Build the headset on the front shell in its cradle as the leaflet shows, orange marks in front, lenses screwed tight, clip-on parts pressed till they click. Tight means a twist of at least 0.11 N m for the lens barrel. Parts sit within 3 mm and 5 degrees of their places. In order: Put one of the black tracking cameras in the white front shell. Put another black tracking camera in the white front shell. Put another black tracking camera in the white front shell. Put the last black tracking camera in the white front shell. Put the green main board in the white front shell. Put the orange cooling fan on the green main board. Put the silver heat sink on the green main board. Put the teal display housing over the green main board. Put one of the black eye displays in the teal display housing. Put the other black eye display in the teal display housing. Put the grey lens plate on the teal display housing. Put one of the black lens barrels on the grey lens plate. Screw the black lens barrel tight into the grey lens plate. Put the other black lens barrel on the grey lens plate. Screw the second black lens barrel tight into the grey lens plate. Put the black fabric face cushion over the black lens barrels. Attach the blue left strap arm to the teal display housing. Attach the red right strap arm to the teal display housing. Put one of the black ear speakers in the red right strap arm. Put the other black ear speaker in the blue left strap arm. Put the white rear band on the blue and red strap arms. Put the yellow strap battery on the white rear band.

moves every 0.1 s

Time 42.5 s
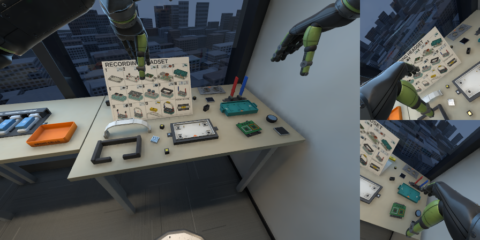C541 R580530352500600500490500600096t515488623i521606624m504606625r487607622l472604602e618533284 L472535354499600500510500400096t515512623i521394624m504394625r487393622l472396602e414516293 E495541

R499499499 L499499499
R499497499 L499497499
R499493499e500494500 L499493499e500494500
R499486498e500488500 L499487498e500488500
R499481498e500483500 L499482498e500483500
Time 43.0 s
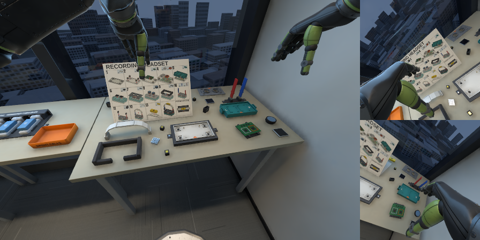C541 R580529351499600500490500600096t515488623i521606624m504606625r487607622l472604602e618534284 L472534354499600500510500400096t515512623i521394624m504394625r487393622l472396602e414517293 E495541

R499477499e499480501 L499478499e501480500
R499474499e498477502 L499474499e502478500
R499475499e499478501 L499475499e502478500
R499477498e500479500 L499478498e501480500
R499480498e500481500 L499481498e500481501
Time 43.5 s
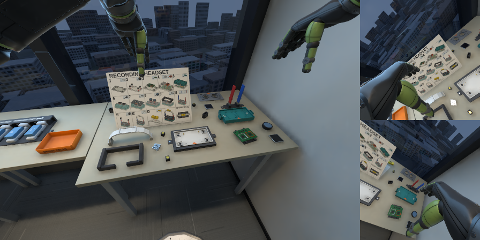C541 R580528351499600500490500600096t515488623i521606624m504606625r487607622l472604602e617533284 L472533354499600500510500400096t515512623i521394624m504394625r487393622l472396602e414516293 E495541

R499480499e500481500 L499480499e500481501
R499478499e500480500 L499478499e501480500
R498479499e500481500 L499480499e501481500
R498481498e500482500 L499481498e500482501
R499480498e500481500 L499480498e500481501
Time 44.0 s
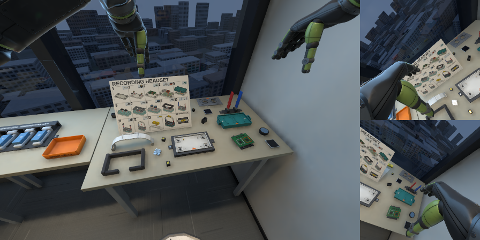C541 R580528351500600500490500600096t515488623i521606624m504606625r487607622l472604602e617533284 L472533354499600500510500400096t515512623i521394624m504394625r487393622l472396602e414517293 E495541

R500478499e500480500 L499479499e500480500
R499478499e500480500 L499479499e500480500
R498478498e500480500 L499478499e501480500
R499480498e500481500 L499480498e500481500
R499481499e500482500 L499481498e500481501
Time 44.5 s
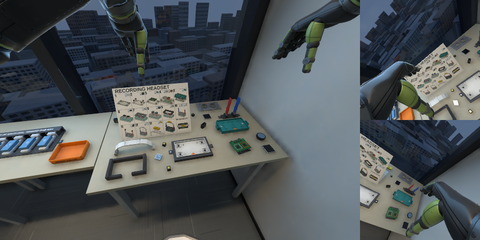C541 R580528351500600500490500600096t515488623i521606624m504606625r487607622l472604602e617533284 L472533354499600500510500400096t515512623i521394624m504394625r487393622l472396602e414516293 E495541

R499479499e500480501 L499479499e500480501
R499479498e501479500 L499480499e500480501
R499483498e502482498 L499484498e498482501
R499490499e501489499 L498490498e499489501
Le500496500
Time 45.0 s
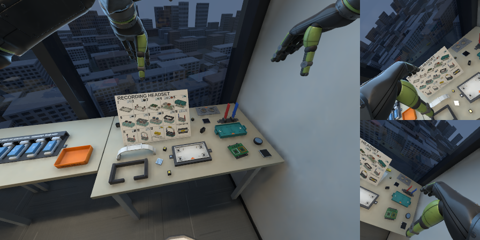C541 R580530351500600500490500600096t515488623i521606624m504606625r487607622l472604602e618533283 L472535354499600500510500400096t515512623i521394624m504394625r487393622l472396602e414516293 E495541

R499498498
hold
hold
hold
hold
R497499499
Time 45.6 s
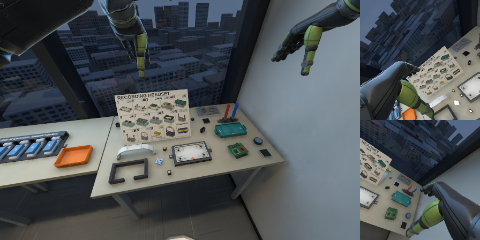C541 R580530351499600500490500600096t515488623i521606624m504606625r487607622l472604602e618533283 L472535354499600500510500400096t515512623i521394624m504394625r487393622l472396602e414516293 E495541

R495501498499500502500
R492503498498499505500
R488505497497499507500
R485506496496499509500
R481507495495500512500
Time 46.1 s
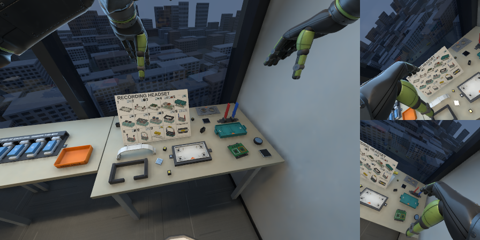C541 R574533350487599495489504599096t515488623i521606624m504606625r487607622l472604602e618535284 L472535354499600500510500400096t515512623i521394624m504394625r487393622l472396602e414516293 E495541

R478509494493500514500
R476509493492499516500
R473509490490500518500
R471508488488501520500
R470506486485501522500
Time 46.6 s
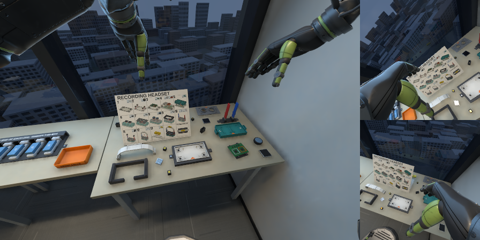C541 R559538345455586477485519597096t515488623i521606624m504606625r487607622l472604602e619540284 L472535354499600500510500400096t515512623i521394624m504394625r487393622l472396602e414516293 E495541

R470503484482501524500
R470500482480502525500e502516501
R471496480477502525500e501518502
R474492480473502526500e501517501
R477487481470503527500e502517499
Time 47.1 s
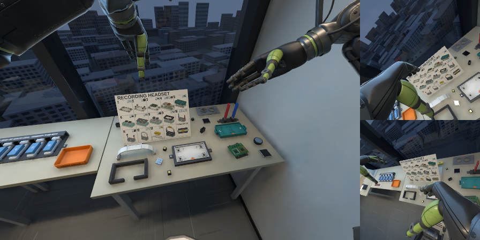C541 R543535334422539450472550582096t515488623i521606624m504606625r487607622l472604602e620548284 L472535354499600500510500400096t515512623i521394624m504394625r487393622l472396602e414516293 E495541

R481482481467503527500e503516497
R486479483463502526500e502517496
R492476487460501526500e502518496
R497473492457501526500e503518494
R501470499455500526500e502516495
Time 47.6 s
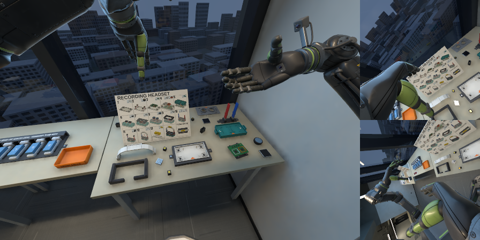C541 R538519328421459455442574534096t515488623i521606624m504606625r487607622l472604602e622557281 L472535354499600500510500400096t515512623i521394624m504394625r487393622l472396602e414516293 E495541

R504466510452500528500e501515496
R505464524451502529500e499513499
R504470535453504527500e497513502 L499499499
R504478541457506524500e496511504
R504486543460507522500
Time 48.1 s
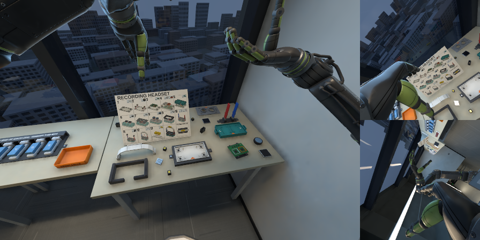C541 R543502348455413520411542485096t515488623i521606624m504606625r487607622l472604602e622564281 L472535354499600500510500400096t515512623i521394624m504394625r487393622l472396602e414516293 E495541

R506495543460506521500
R506505542459505521500
R506515541458504520500
R505525538458503520500
R503533533459502519500
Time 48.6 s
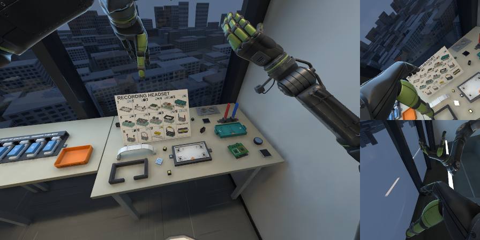C541 R547509371487439578403493478096t515488623i521606624m504606625r487607622l472604602e620568283 L472535354499600500510500400096t515512623i521394624m504394625r487393622l472396602e414516293 E495541

R501541528459502518500
R499546522459502517500
R496551514459502516500
R494554506460503515500
R493555499461503513500
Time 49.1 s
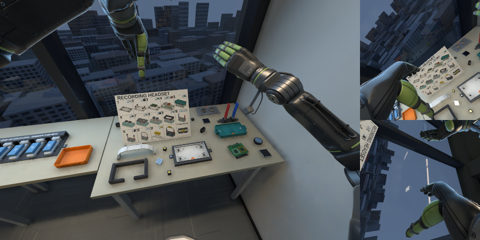C541 R547539383499510599411454504096t515488623i521606624m504606625r487607622l472604602e617574284 L472535354499600500510500400096t515512623i521394624m504394625r487393622l472396602e414516293 E495541

R492555493462503511500
R491553486464503510500
R490550481465503508500
R491547476467503506500e495507503
R492542473469504505500e495509502
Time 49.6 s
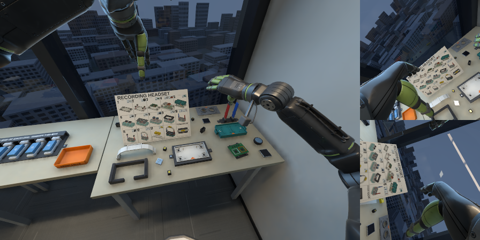C541 R542573373496574567422456545096t515488623i521606624m504606625r487607622l472604602e616577285 L472535354499600500510500400096t515512623i521394624m504394625r487393622l472396602e414516293 E495541

R492538471471504504500e496506502
R494533470474503502500e496505502
R495529469476503501500e496506502
R496524470478503500500e496505502
R497520472481502499500e496504502
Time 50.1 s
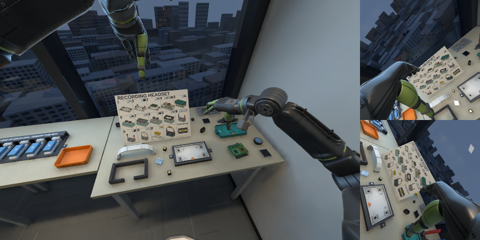C541 R540590357497595530427477564096t515488623i521606624m504606625r487607622l472604602e614580285 L472535354499600500510500400096t515512623i521394624m504394625r487393622l472396602e414516293 E495541

R498516475483502499500e497504502
R498513478485502499500e497504502
R499510480488501499500e497503502
R499507484491501498500
R500505487493501498500
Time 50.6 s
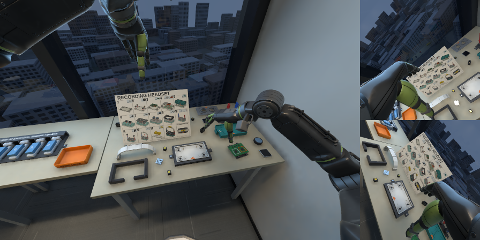C541 R540598345500600504428497570096t515488623i521606624m504606625r487607622l472604602e613581285 L472534354499600500510500400096t515512623i521394624m504394625r487393622l472396602e414516293 E495541

R499502491495500499500
R499501495
R499500498
hold
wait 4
R499497498
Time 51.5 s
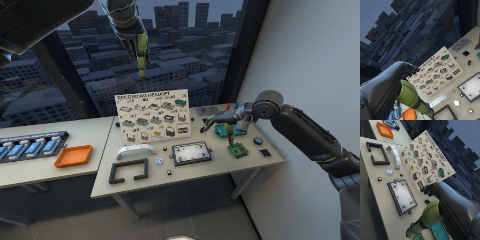C541 R540599343500600500428500570096t515488623i521606624m504606625r487607622l472604602e613581285 L472534354499600500510500400096t515512623i521394624m504394625r487393622l472396602e414516293 E495541

hold
hold
hold
B501500501
B508499503
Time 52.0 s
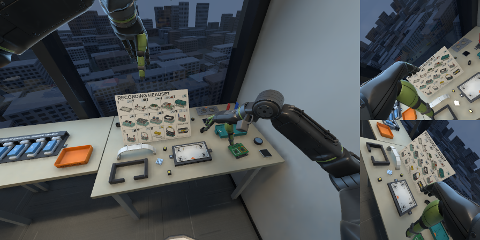C541 R540598343500600500428500570096t515488623i521606624m504606625r487607622l472604602e613581285 L472534354499600500510500400096t515512623i521394624m504394625r487393622l472396602e414516293 E495541

B520497507
B531495511
R499502505 B540495514
B545494516
B547494517
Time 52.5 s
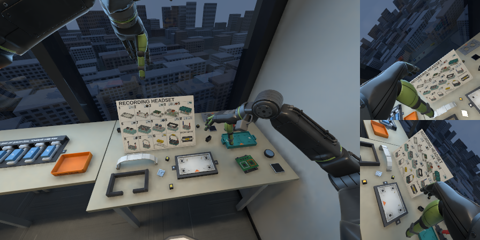C541 R540599343500600500428500570096t515488623i521606624m504606625r487607622l472604602e613581282 L472535354499600500510500400096t515512623i521394624m504394625r487393622l472396602e414516291 E495541

B544494516
B538495514
B529496511
B518498507
hold
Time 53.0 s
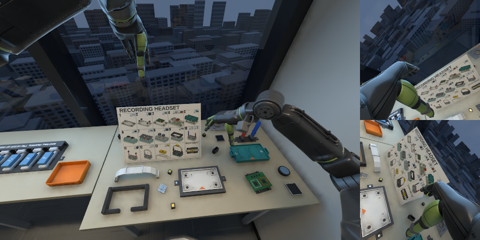C542 R540598341500600500428500570096t515488623i521606624m504606625r487607622l472604602e614581283 L472535353499600499510500400096t515512623i521394624m504394625r487393622l472396602e414515290 E495541

hold
hold
hold
hold
hold
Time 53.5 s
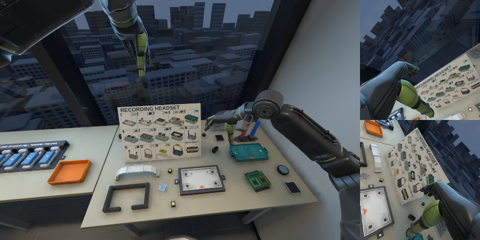C541 R540598343500600500428500570096t515488623i521606624m504606625r487607622l472604602e613581286 L472534354499600500510500400096t515512623i521394624m504394625r487393622l472396602e414516293 E495541

hold
hold
hold
hold
E497503
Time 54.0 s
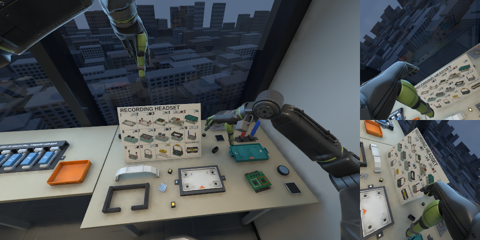C541 R540598343500600501428500570096t515488623i521606624m504606625r487607622l472604602e613581285 L472534354499600500510500400096t515512623i521394624m504394625r487393622l472396602e414516293 E495541

E483520
E461545
E445564
E446562
hold
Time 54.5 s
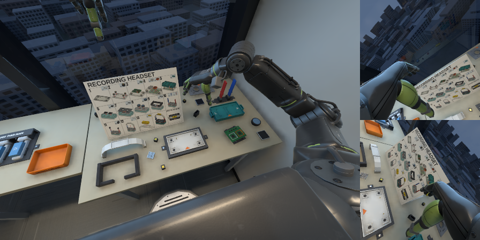C556 R515594352500600500415500553096t515488623i521606624m504606625r487607622l472604602e599577311 L447530349499600500531500405096t515512623i521394624m504394625r487393622l472396602e403511276 E482556

hold
hold
hold
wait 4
Ri499500500m500490500r500497501
Ri497500500m500466493r500476499l501488505
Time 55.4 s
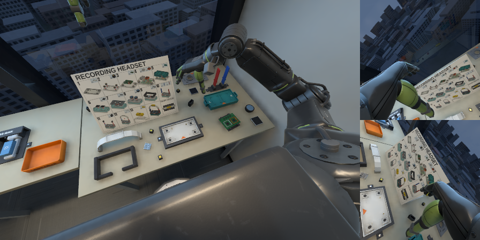C558 R511593353500600500413500550096t515488623i521606624m504604625r487606622l472604602e596576316 L443529347499600500534500406096t515512623i521394624m504394625r487393622l472396602e401511274 E480558

Ri495500500m501445471r501442481l505457504
Ri495500500m502452457r502441455l507438480
Rm502475462r503464451l505451456
Rm501493481l503479459
Rm500498493l501498479
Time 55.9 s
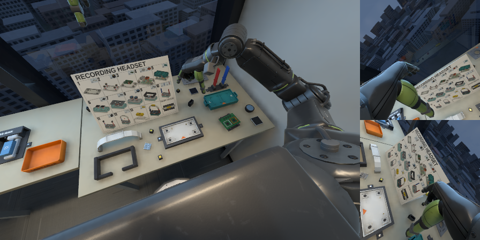C558 R511593353500600500413500550072t515488623i515605624m506544579r490540572l479537568e596576316 L443529347499600500534500406096t515512623i521394624m504394625r487393622l472396602e401511274 E480558

Rm500499495l500502493
R500499500t500504501i500492501m500500496r500501495l500501495
R505499510500501500500t500512502i500483502l500501497
R511499523500503500500t500512501i500484501r500500497
R517500540500505500500t500512500i500487500
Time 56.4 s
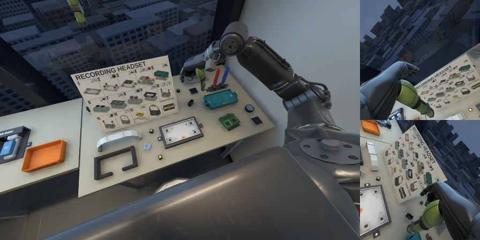C558 R514594358500600500414500551054t515498625i515590625m506544575r490540566l479539560e597576316 L443529347499600500534500406096t515512623i521394624m504394625r487393622l472396602e401511274 E480558

R520503553501506500500t500510500i500488500
R513512557501506500500t500511500i500488500
R502523555501506500500t500512500i500488500
R487535547501506500500t500510500i500495500
R475543537501507499500t500510500i500495500
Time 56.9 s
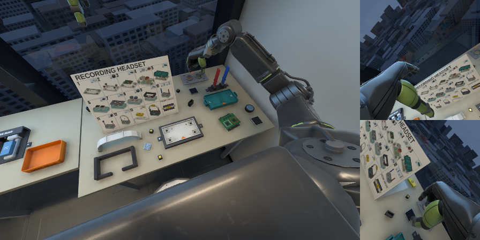C558 R517604387500600500421500561029t515515625i515573625m506544574r490540566l479539560e586578321 L443530347499600500534500406096t515512623i521394624m504394625r487393622l472396602e401511273 E480558

R467546528501507499500t500509500i500496500
R464547523501506500500t500507499i501489498m500500499r500500499l500500499
R466546519501506500500t500502500i500498500m501500500r499500500l501500500
R470542517502506500500t501511498i501490498m500500499r500500499l500500499
R478533511502504500500t502525492i503478492m500500497r500500497l500500498
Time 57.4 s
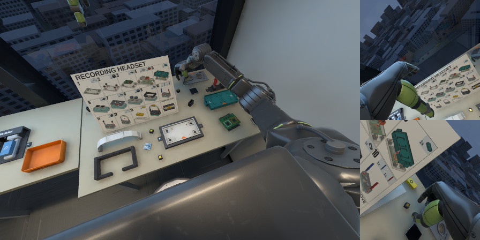C558 R501629401500600500428500570015t516525624i516566625m507543574r490540566l479539559e565586325 L443529347499600500534500406096t515512623i521394624m504394625r487393622l472396602e402511273 E480558

R487524505501502500500t499499500i499504500m500500501r500500501l500500501
R494513501t499490502i498512503r500500501l500500501
R497505499m500500502
hold
hold
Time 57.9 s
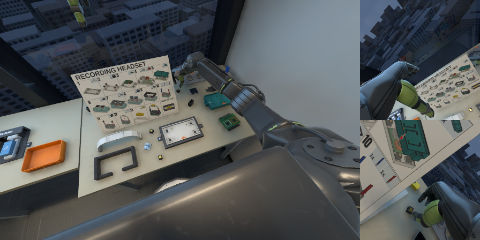C558 R497636403500600501429500571017t515525624i515569625m507543574r490540566l478539559e560588325 L443529347499600500534500406096t515512623i521394624m504394625r487393622l472396602e401511273 E480558

hold
hold
R500506500501500501500
R501514500502499502500
R501522499502499502500
R501526499502499502500
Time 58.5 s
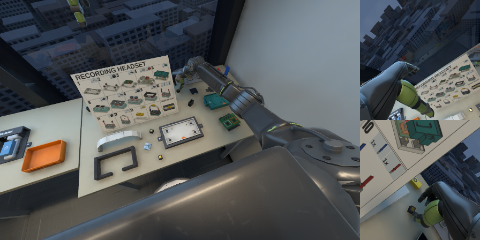C558 R497642403498600503429497570017t515524624i515569625m507543574r490540566l478539559e559590324 L443529347499600500534500406096t515512623i521394624m504394625r487393622l472396602e402511273 E480558

R500520499502499501500
R500510498t500505500i500495500
R500503498
Ri500495500
R499499499t500504500i501495500
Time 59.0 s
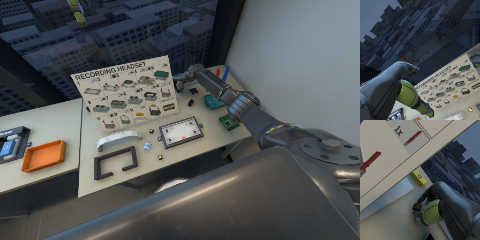C558 R497648403497600504428495569010t515528624i515564625m507543574r490540566l478539559e558593322 L443529347499600500534500406096t515512623i521394624m504394625r487393622l472396602e402511273 E480558

Ri501495500
R500498499t500503500i501495500
Rt500501500i500498500
Rt500505499i500495498m500500498r500501499l501500499
Rt501507498i501494497m500500497r500500497l501500497
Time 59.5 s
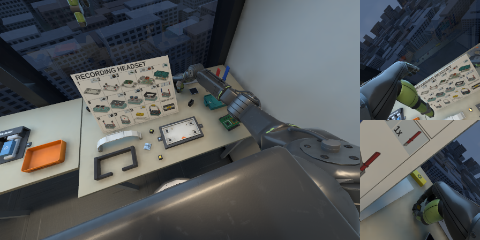C558 R497648403497600504428495570007t515530624i516560626m506543574r490540565l479539559e558592323 L443529347499600500534500406096t515512623i521394624m504394625r487393622l472396602e402511273 E480558

Rt501509498i501492498m500500497
Rm500500497r500500497l501500497
R500497498t500508498m500500497r500500497
R501486498500501500500m500500497r500500497l500500498
R504475496500503500500m500500497r500500497l500500498
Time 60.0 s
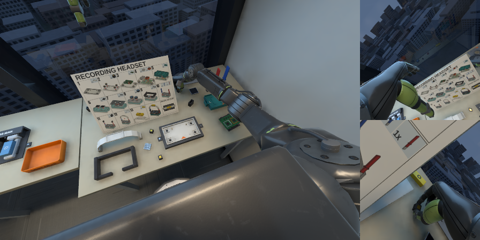C558 R497646403497600504429495570006t515531624i516560626m507544569r490540561l479539555e559592323 L443529347499600500534500406096t515512623i521394624m504394625r487393622l472396602e402511273 E480558

R516468486500506500500e531496497
R529469474500508500500t501507498m500500497r500501498l500501498
R539479466500509501500
R543490462500510501500
R540497456499510500500m500501499r499501499l500501499
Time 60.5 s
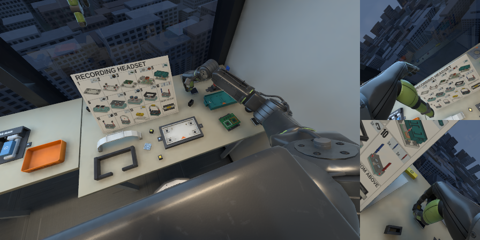C558 R513634390497600506440494580006t515531624i516560626m507544565r490541558l479540553e583592314 L443529347499600500534500406096t515512623i521394624m504394625r487393622l472396602e401511273 E480558

R531499451499509500500
R518500446499509500500
R505499442499510500500
R493500441499510500500
R485501443500510500500
